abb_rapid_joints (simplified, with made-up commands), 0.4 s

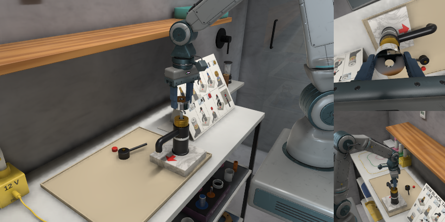R joints -25 13 -12 118 3 50 26, 458 98 1031, 0 0 -100, 26 97 0, 55. Torso joints 538. Base. Camera 38 789 1378, 52 -74 -43, -82 -57 0
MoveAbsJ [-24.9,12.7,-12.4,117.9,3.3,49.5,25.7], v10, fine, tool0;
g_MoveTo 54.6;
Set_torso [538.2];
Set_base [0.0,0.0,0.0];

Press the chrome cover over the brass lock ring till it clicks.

MoveAbsJ [-25.0,12.9,-12.3,118.9,3.4,48.5,25.8], v20, fine, tool0;
g_MoveTo 42.9;
